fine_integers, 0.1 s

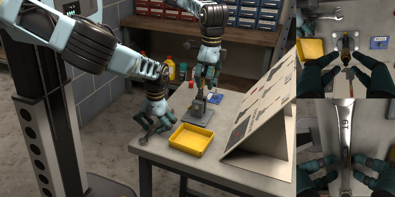R 366 12 -5, 0 0 -100, 100 -3 0, 29, tips 19 -22 109, 19 23 109, -19 23 109, -19 -23 109. L 495 147 145, 0 0 -100, 10 100 -1, 27, tips 19 22 131, 19 -22 132, -19 -19 130, -19 20 130. Base. Camera 682 -688 575, -38 77 -51, 90 43 -1
36606,1223,-540,-22559,-21847,-42,2908,1858,-2250,10863,1857,2278,10922,-1857,2251,10924,-1857,-2261,10876,49488,14723,14458,-1529,-31363,78,2741,1894,2173,13071,1857,-2189,13160,-1857,-1908,13019,-1857,1962,13040,0,0,0

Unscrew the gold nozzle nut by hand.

36621,1229,-543,-22558,-21844,-41,2946,1858,-2334,10855,1857,2339,10889,-1857,2304,10866,-1857,-2253,10886,48989,13710,14484,-10657,-29581,-26,2749,1895,2137,13071,1857,-2213,13156,-1857,-2093,13057,-1857,2065,13050,4,-9,0
